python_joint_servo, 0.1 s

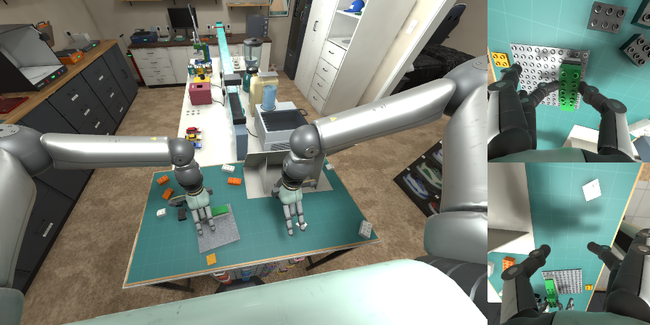R joints 111 41 -125 133 -64 -2 -12, 381 -197 135, 0 0 -100, -99 -15 0, 59, tips 0 -39 145, 23 101 131, 0 38 146, -23 102 129. L joints 92 27 -111 110 -70 -1 2, 427 104 79, -9 -2 -100, 98 16 -9, 25, tips 0 22 144, 23 -78 145, 0 -20 145, -23 -78 145. Torso joints 854. Base. Camera 133 -12 697, 64 -10 -76, -15 -99 0
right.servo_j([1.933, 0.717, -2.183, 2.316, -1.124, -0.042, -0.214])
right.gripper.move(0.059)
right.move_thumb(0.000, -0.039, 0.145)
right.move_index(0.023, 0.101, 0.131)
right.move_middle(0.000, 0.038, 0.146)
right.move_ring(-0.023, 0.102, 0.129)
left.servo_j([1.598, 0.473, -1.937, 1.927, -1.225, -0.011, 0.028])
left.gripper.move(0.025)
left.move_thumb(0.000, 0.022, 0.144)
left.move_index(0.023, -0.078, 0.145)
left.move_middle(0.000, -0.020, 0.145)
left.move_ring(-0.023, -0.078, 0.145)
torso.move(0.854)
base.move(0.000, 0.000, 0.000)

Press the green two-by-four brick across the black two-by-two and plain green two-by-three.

right.servo_j([1.933, 0.717, -2.184, 2.315, -1.124, -0.042, -0.215])
right.gripper.move(0.060)
right.move_thumb(0.000, -0.040, 0.145)
right.move_index(0.023, 0.104, 0.128)
left.servo_j([1.596, 0.469, -1.937, 1.921, -1.224, -0.012, 0.027])
left.gripper.move(0.010)
left.move_thumb(0.000, -0.008, 0.129)
left.move_middle(0.000, 0.022, 0.120)
